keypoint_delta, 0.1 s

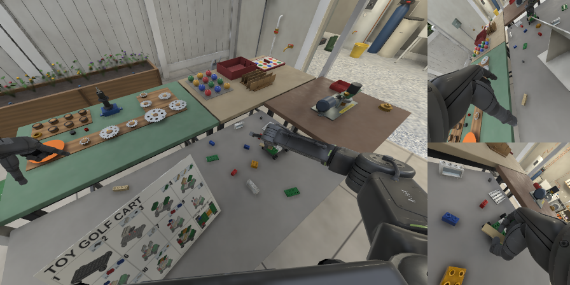R 267 592 488, 0 100 0, 56 0 83, 5, tips 15 26 91, 15 50 91, 5 38 54, -9 35 48, -18 35 44. L -440 341 215, 0 100 0, -52 0 -86, 61, tips 13 11 103, 13 -89 104, 6 -36 62, -9 -34 55, -18 -33 50. Base. Head -4 49. Camera 1434, 0 75 66, 100 0 0

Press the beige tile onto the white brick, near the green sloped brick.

R537503520502500508503499494t501503498i501496498m500500500r500500500l500499501 L500500500503500504498500496t500500500i500500500m500500499r500500499l500500500 B500500500
